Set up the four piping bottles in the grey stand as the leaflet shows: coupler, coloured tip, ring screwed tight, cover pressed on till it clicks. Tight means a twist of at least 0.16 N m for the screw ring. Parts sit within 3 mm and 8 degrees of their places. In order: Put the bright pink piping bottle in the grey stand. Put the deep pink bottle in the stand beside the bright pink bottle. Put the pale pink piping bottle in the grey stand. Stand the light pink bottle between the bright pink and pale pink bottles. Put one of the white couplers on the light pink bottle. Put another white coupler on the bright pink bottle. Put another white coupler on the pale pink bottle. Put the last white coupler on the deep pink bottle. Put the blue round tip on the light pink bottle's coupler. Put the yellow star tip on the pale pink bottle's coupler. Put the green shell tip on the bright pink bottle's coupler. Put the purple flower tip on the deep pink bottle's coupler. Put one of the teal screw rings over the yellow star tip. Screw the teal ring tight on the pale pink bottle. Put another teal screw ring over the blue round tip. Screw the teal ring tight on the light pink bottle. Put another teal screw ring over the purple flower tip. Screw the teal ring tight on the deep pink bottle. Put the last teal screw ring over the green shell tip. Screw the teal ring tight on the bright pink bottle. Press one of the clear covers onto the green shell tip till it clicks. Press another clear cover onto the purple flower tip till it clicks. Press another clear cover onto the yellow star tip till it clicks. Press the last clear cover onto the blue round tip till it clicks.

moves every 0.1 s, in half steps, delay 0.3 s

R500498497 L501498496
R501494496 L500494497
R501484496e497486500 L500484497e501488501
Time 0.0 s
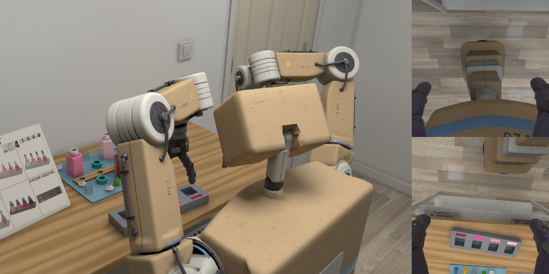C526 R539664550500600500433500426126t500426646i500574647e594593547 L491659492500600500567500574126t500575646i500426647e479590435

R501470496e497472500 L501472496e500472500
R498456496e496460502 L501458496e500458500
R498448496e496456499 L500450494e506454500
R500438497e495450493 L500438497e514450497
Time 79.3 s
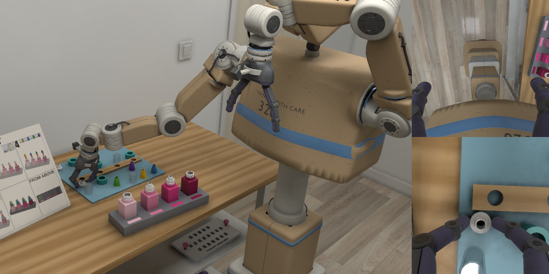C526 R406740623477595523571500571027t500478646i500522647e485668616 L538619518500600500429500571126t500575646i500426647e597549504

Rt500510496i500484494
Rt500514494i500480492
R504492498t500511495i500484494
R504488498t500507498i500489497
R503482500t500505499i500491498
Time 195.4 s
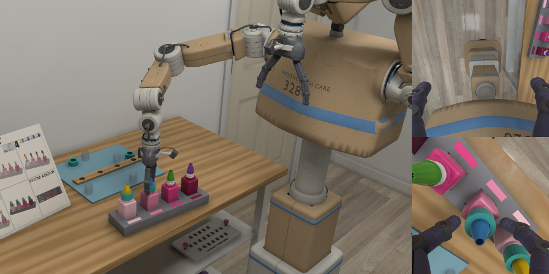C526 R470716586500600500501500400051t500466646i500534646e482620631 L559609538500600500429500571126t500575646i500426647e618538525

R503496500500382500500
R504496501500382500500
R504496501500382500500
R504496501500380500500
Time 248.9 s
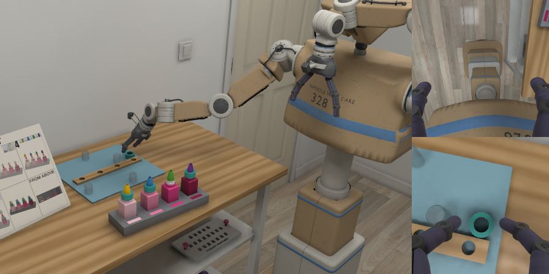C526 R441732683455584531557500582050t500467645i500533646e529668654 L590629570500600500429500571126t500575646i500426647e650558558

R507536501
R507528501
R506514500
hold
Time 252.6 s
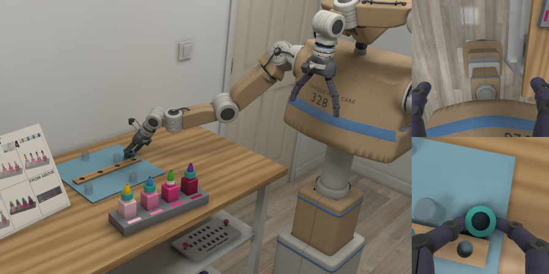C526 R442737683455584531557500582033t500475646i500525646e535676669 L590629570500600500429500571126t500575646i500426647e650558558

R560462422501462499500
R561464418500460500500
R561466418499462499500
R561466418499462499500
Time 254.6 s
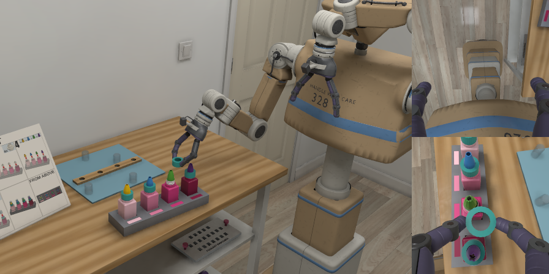C526 R494702608454584470444499583033t500476646i500525646e561692663 L590629570500600500429500571126t500575646i500426647e650558558

hold
hold
hold
hold
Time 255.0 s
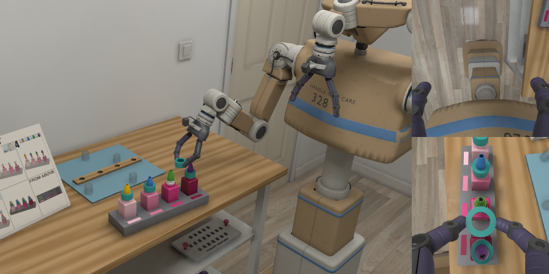C526 R495701605456584468441500581033t500476646i500525646e562691661 L590629570500600500429500571126t500575646i500426647e650558558

R501498499
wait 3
R488498489
R472502477
R466504472
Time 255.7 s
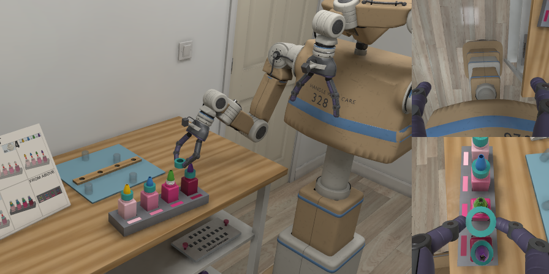C526 R495701605456584468441500581033t500476646i500525646e562691661 L590629570500600500429500571126t500575646i500426647e650558558

R472502477
R482502487
R496504496
R503512500
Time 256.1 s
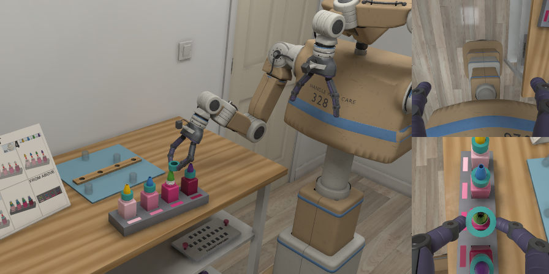C526 R489702601456584468441501581033t500476646i500525646e559690657 L590629570500600500429500571126t500575646i500426647e650558558

R504522501
R504528501
R504530501
R503524500
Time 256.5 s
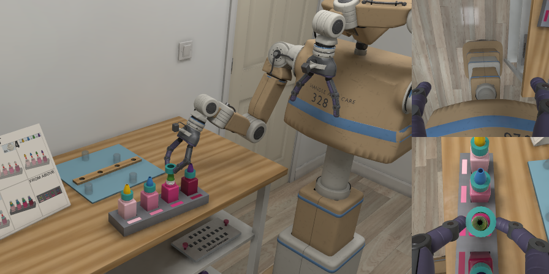C526 R488705600456584468441500581033t500476646i500525646e559689655 L590629570500600500429500571126t500575646i500426647e650558558

R503514500
R504506501
R504500501
hold
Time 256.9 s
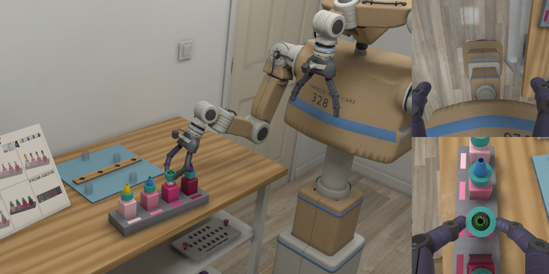C526 R488711600456584468441500581033t500476646i500525646e562691655 L590629570500600500429500571126t500575646i500426647e650558558

hold
R501498499
R501500499
R501502499
R503504500
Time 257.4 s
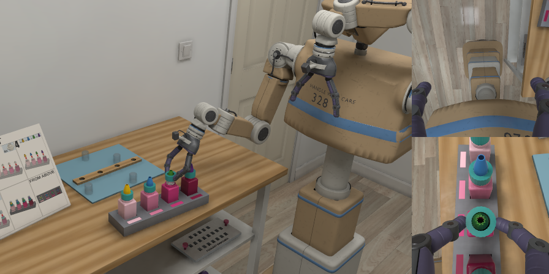C526 R488712600456584468441500581033t500476646i500525646e563691655 L590629570500600500429500571126t500575646i500426647e650558558

R504506501
R504506501
R503504500
R503502500
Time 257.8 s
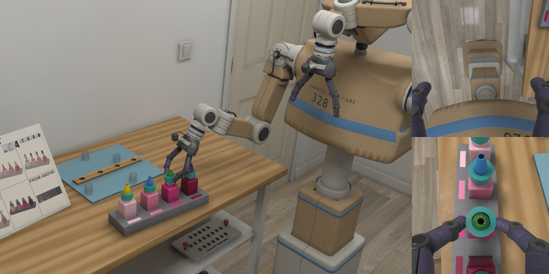C526 R488713600456584468441500581033t500476646i500525646e564691655 L590629570500600500429500571126t500575646i500426647e650558558

hold
R503500500
hold
hold
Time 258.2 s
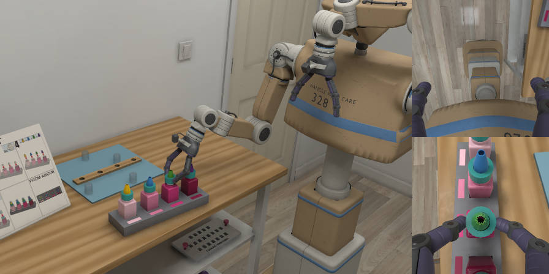C526 R488714600456584468441500581033t500476646i500525646e564691655 L590629570500600500429500571126t500575646i500426647e650558558

R503496500
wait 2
R503498500
Rt500505499i500493499
R503500500500496500500t500501500i500499500
R503500500500492500500t500498500i500502500
R503500500500492500500t500496500i500504500
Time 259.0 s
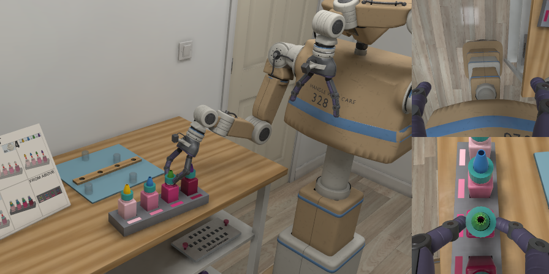C526 R488714600456584468441500581033t500475646i500525646e564691655 L590629570500600500429500571126t500575646i500426647e650558558

R501500499510480501500t500492500i500507500
R500496497536446503500t500493500i500507500
R498494496555416502500i500504500
R497494497559400500500
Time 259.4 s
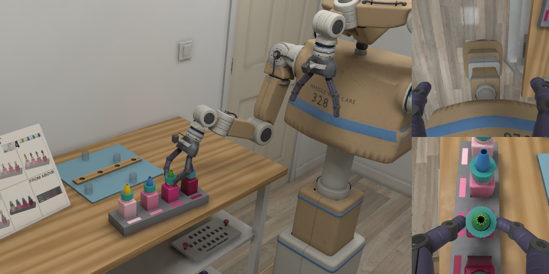C526 R488714600457584466438500579037t500473646i500527646e566691653 L590629570500600500429500571126t500575646i500426647e650558558

R497496497555396496500
R498496496550394489500
R498494496545390484500
R497494497536390479500
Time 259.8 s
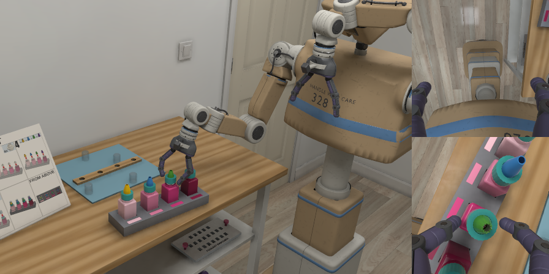C526 R487715599472593477408481534050t500467646i500533646e556687648 L590629570500600500429500571126t500575646i500426647e650558558

R500496497529386480500
R501496499516388488500
R504494501506386497500
R504494501500388500500
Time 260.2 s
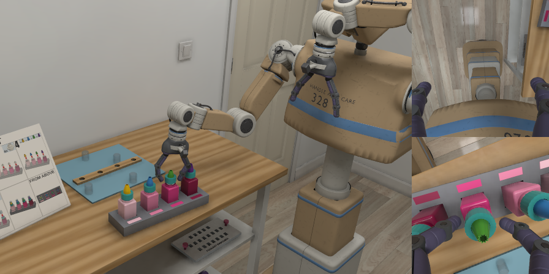C526 R487715599493600494411492455050t500466646i500533646e545676639 L590629570500600500429500571126t500575646i500426647e650558558

R506496500500386500500
R504498498500388500500
R503496500500388500500
R503496500500388500500
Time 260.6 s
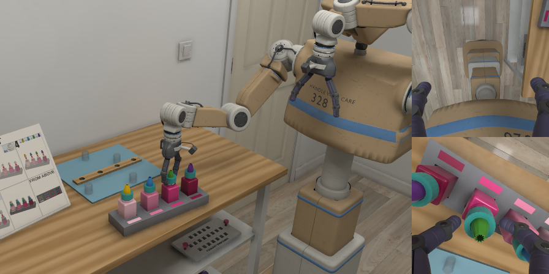C526 R487715599500600500471500404050t500466646i500533646e541670635 L590629570500600500429500571126t500575646i500426647e650558558

R504496501500388500500e473470497
R504496501500390500500
R504494501500390500500e476474502
R504494501500388500500e483484504
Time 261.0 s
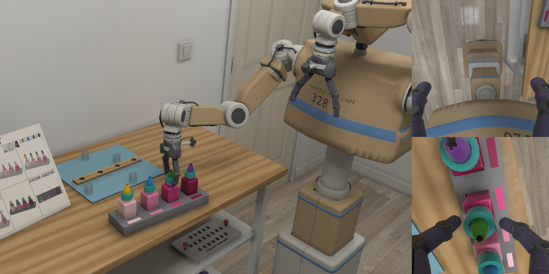C526 R487715599500600500549500413050t500466646i500533646e538667634 L590629570500600500429500571126t500575646i500426647e650558558

R506496503500388500500e492492503
R504494501500388500500e494496503
R504494501500406500500e497498503
R504496501500446500500
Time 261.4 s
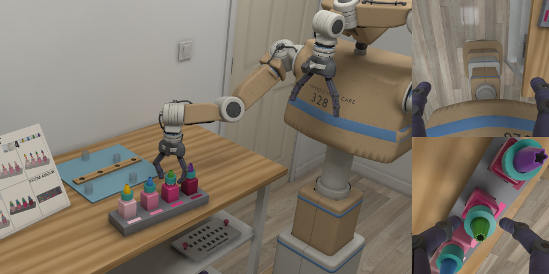C526 R487715599500600500596500473050t500466646i500533646e534663634 L590629570500600500429500571126t500575646i500426647e650558558

hold
hold
R504494501
hold
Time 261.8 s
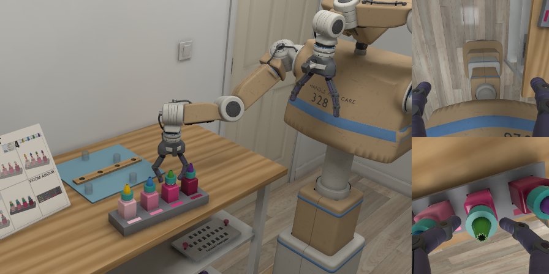C526 R487715599500600500593500536050t500466646i500533646e534662634 L590629570500600500429500571126t500575646i500426647e650558558

R506494503t500505500i500495500
R506496505
Rt500505500
R504496504t500505500i500495500
Rt500505500i500495500
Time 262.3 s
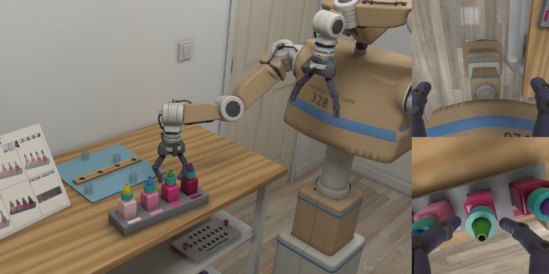C526 R487715599500600500593500536048t500467646i500532646e534662634 L590629570500600500429500571126t500575646i500426647e650558558

Rt500505500
Rt500503499i500496499
Rt500513496i500481494
Rt500522491i500468486
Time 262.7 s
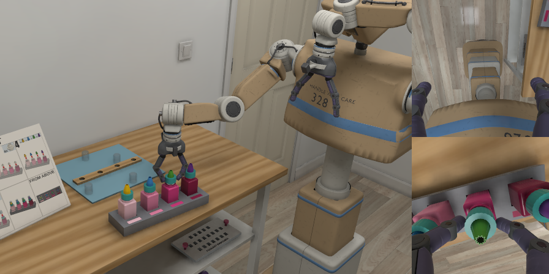C526 R487715599500600500593500536036t500474646i500527647e534663634 L590629570500600500429500571126t500575646i500426647e650558558

Rt500525489i500463482
R504494501501516501500t500526489i500463483
R504494501501556501500t500524490i500465484
R506494500500592500500t500518494i500473490
R506494500499610501500t500512496i500481494
R504494501499612501500t500515495i500477492
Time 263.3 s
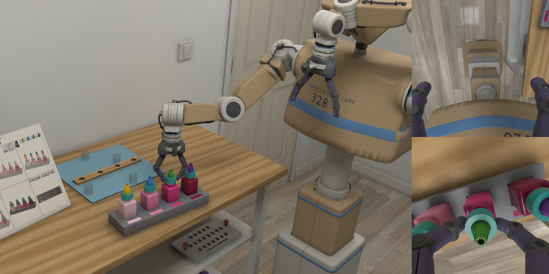C526 R487715600500600500596500529032t500476645i500525646e535663634 L590629570500600500429500571126t500575646i500426647e650558558

R504496501500612500500t500518494i500473490
R504496501500610500500t500521492i500469487
R503496500501610501500t500523491i500466485
R503496500501612501500t500525490i500463483
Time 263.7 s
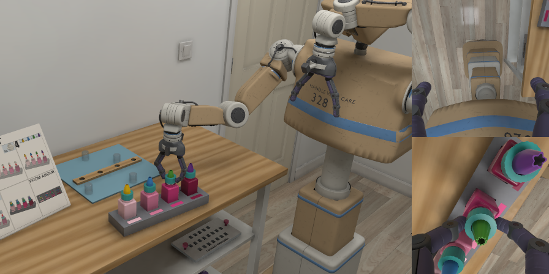C526 R487715600500600500588500453033t500476645i500525646e539667634 L590629570500600500429500571126t500575646i500426647e650558558

R503496500500612500500
R504496501499612501500
R504496501499612501500
R504496501501610501500
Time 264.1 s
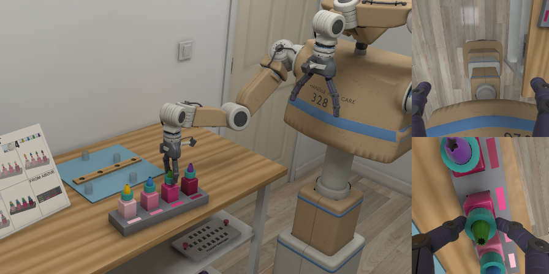C526 R487715599500600500530500404032t500476645i500524646e540670636 L590629570500600500429500571126t500575646i500426647e650558558

R504496501500612500500
R501496501500614500500
R501496501500612500500
R503496500501612501500
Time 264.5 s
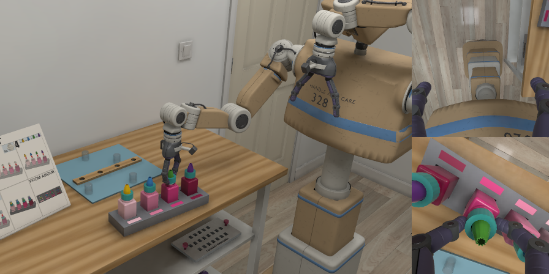C526 R487715599500600500453500412032t500476645i500524646e541672637 L590629570500600500429500571126t500575646i500426647e650558558

R504496501501610501500
R504496501501614501500
R504496501500614500500
R503496500499612501500
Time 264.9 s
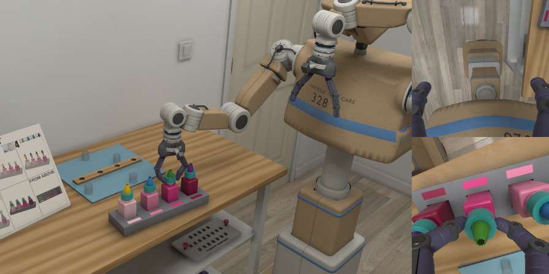C526 R487716599500600500404500472032t500476645i500524646e541672639 L590629570500600500429500571126t500575646i500426647e650558558

R504496501500610500500
R504496501501610501500
R504496501501612501500
R504496501500612500500
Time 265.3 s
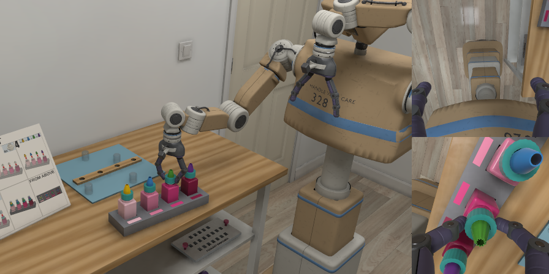C526 R487716599500600500413500550032t500476645i500524646e539671639 L590629570500600500429500571126t500575646i500426647e650558558

R504496501500612500500
R503496503501612501500
R501496501501612501500
R504496501500612500500
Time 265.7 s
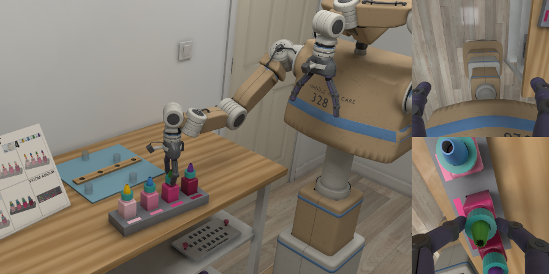C526 R487716599501600499475501597032t500476645i500524646e537669638 L590629570500600500429500571126t500575646i500426647e650558558

R504494501500610500500
R504494501501612501500e496476478
R504496501501614501500e498486485
R506494500500596500500
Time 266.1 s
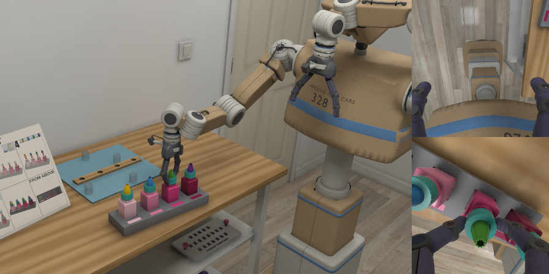C526 R487716599500600499551500586032t500476645i500524646e535665636 L590629570500600500429500571126t500575646i500426647e650558558

R504494501500556500500
Rt500524490i500465484
Rt500518494i500473490
Rt500511497i500483495
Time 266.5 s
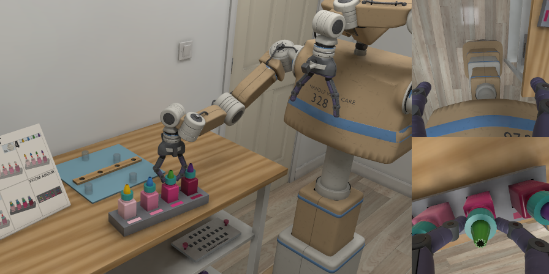C526 R487716599500600499595500532032t500476645i500524646e534663633 L590629570500600500429500571126t500575646i500426647e650558558

R504494501500500500500
Rt500510497i500485495
R506496503500498500500t500505499i500493499
R506496503500490500500t500500499i500501500
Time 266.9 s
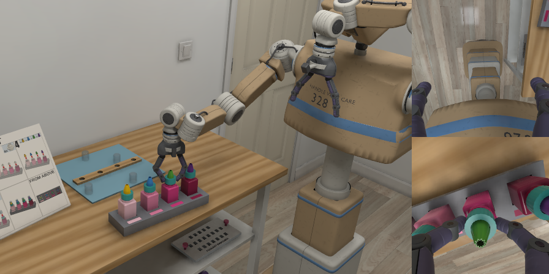C526 R487716599500600500596500529033t500475646i500525646e534662632 L590629570500600500429500571126t500575646i500426647e650558558

R504496501500456500500t500498500i500502500
R506496500500414500500t500496500i500504500
R504494501499390501500t500493500i500507500
R506496503499380501500i500506500
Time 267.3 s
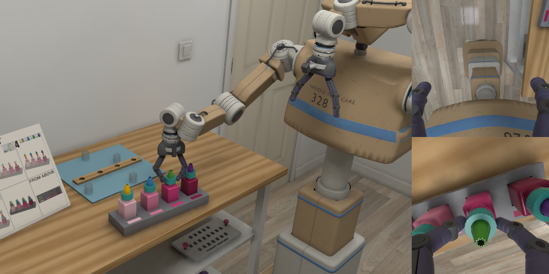C526 R487716599501600500594499534036t500474646i500526647e534662633 L590629570500600500429500571126t500575646i500426647e650558558

R504496501500382500500i500504500
R504496501500380500500
R503496500500382500500
R504496501497382500500
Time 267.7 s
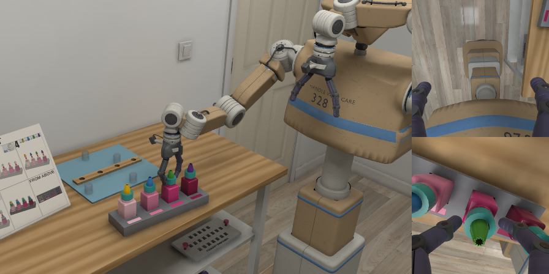C526 R487716599500600500543500590049t500467646i500532647e535666636 L590629570500600500429500571126t500575646i500426647e650558558

R504496501499384499500
R504496501500382500500
R503496500500380500500
R503496500499382499500
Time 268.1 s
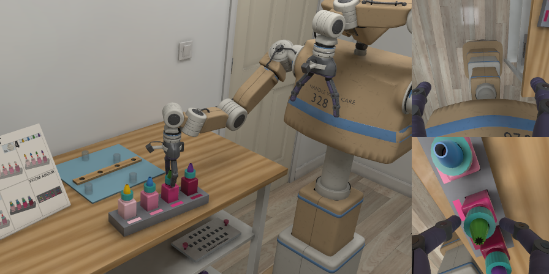C526 R487716599500600500462500593050t500467646i500533647e538670638 L590629570500600500429500571126t500575646i500426647e650558558

R503496500499382499500
R504498501500382500500
R506498500500382500500
R504496498499384499500
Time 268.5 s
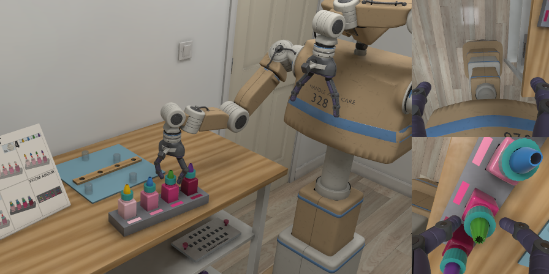C526 R487716600500600500405500532050t500467646i500533647e539672639 L590629570500600500429500571126t500575646i500426647e650558558

R503496500499380499500
R503496500500380500500
R503496500500382500500
R503494500500380500500
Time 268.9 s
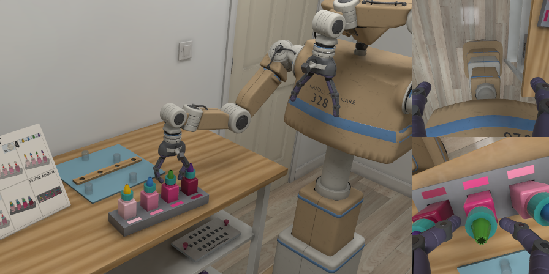C526 R487716599500600500413500451050t500467646i500533647e541673638 L590629570500600500429500571126t500575646i500426647e650558558

R504496501500380500500
R504496501500380500500
R504496501500380500500
R503496500500382500500
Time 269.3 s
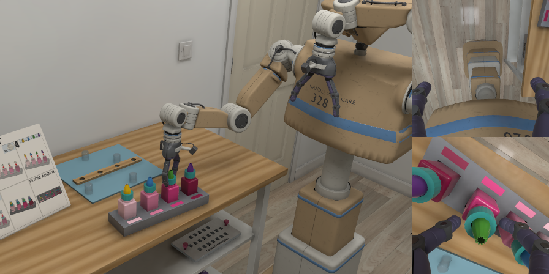C526 R487716599500600500479500402050t500467646i500533647e541672637 L590629570500600500429500571126t500575646i500426647e650558558

R504496501501382499500e478472491
R504496501501382499500
R504496501500382500500
R504496501500382500500
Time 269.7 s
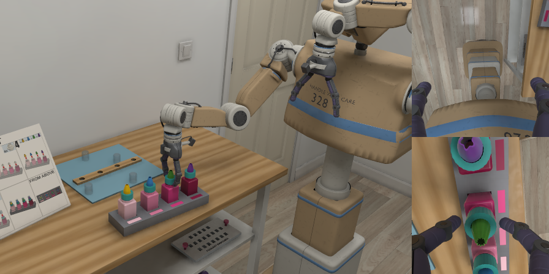C526 R487716599500600500559500420050t500467646i500533647e540670635 L590629570500600500429500571126t500575646i500426647e650558558

R504494501500384500500
R504494501500384500500e482482505
R504494501500418500500
R504496501500464500500
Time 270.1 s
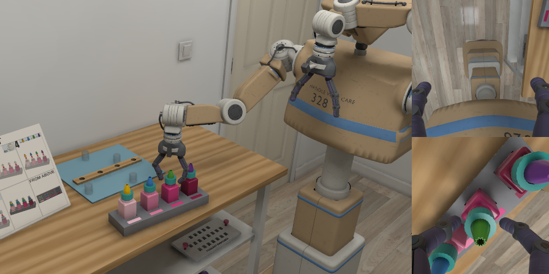C526 R487716599500600500599500490050t500467646i500533647e536665634 L590629570500600500429500571126t500575646i500426647e650558558

hold
R504494501500500500500
Rt500503500i500497500
Rt500504500i500495500
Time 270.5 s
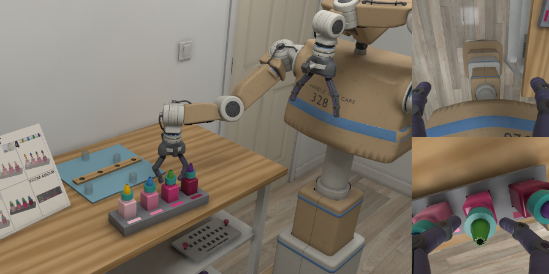C526 R487716599500600500593500536050t500467646i500533647e534662634 L590629570500600500429500571126t500575646i500426647e650558558

Rt500505500
Rt500504500i500495500
Rt500504500i500495500
Rt500504500i500495500
Rt500504500i500499500
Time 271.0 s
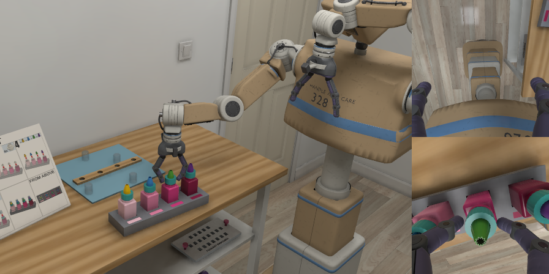C526 R487716599500600500593500536042t500471646i500529647e534662634 L590629570500600500429500571126t500575646i500426647e650558558

Ri500495499
Rt500512496i500480493
Rt500521492i500467486
R504496501500502500500t500525489i500463482
R504496501500536500500t500526489i500463482
R504496501500582500500
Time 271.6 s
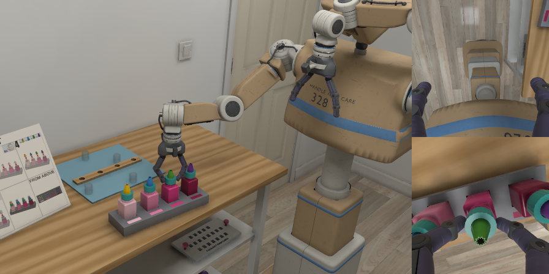C526 R487716599500600500593500536035t500474646i500526647e534662634 L590629570500600500429500571126t500575646i500426647e650558558

R507496501500608500500t500525490
R504496501500614500500
R504496501501618501500
R504496501501616501500
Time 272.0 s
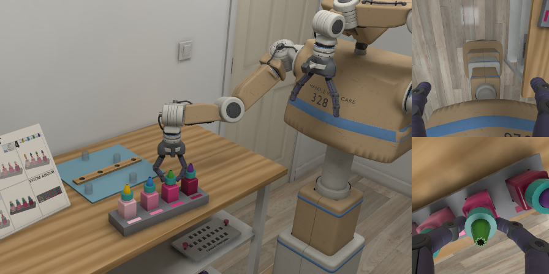C526 R486716599500600500600500510032t500476645i500524646e535664634 L590629570500600500429500571126t500575646i500426647e650558558

R506496500500616503500
R504496501499616501500
R503496500499614501500
R503496500500618500500
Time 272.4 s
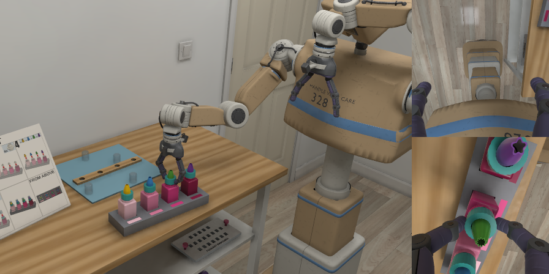C526 R487716600500600500575500434032t500476645i500524646e539668635 L590629570500600500429500571126t500575646i500426647e650558558

R503496500500616500500
R504496501500616500500
R504496501501616501500
R503496503501618501500
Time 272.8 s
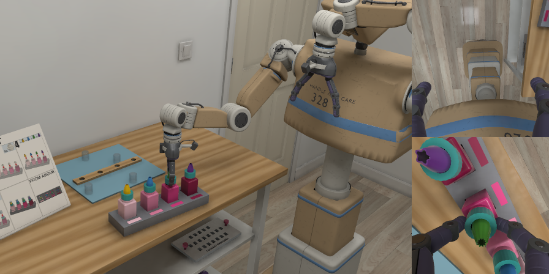C526 R487716599500600500503500400032t500476645i500524646e541671637 L590629570500600500429500571126t500575646i500426647e650558558

R501496501500616500500
R503496500499616501500
R503496500501616501500
R504496501501616501500
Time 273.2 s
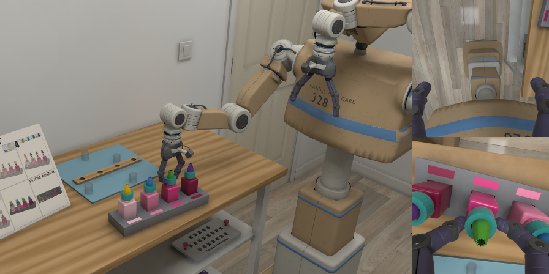C526 R487716599500600500428500430032t500476645i500524646e541672638 L590629570500600500429500571126t500575646i500426647e650558558

R504496501500614500500
R504496501499618501500
R501496501501616501500
R503496503501614501500
